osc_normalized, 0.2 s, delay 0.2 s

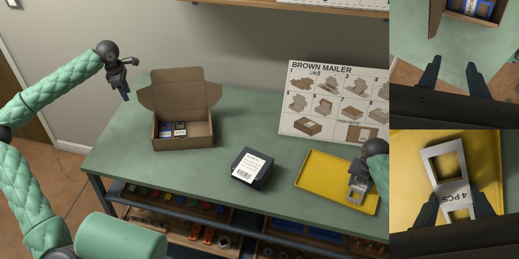R 695 -621 944, 0 0 -100, -26 -96 0, 51. L 745 330 1162, 3 -14 -99, -94 -34 2, 42. Base. Camera -196 -347 2100, 64 26 -73, 31 -95 -7

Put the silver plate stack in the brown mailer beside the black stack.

[0.002, 0.005, 0.226, 0.000, 0.000, 0.000, 0.25, 0.000, 0.000, 0.000, 0.000, 0.000, 0.000, 0.23, 0.000, 0.000, 0.000]
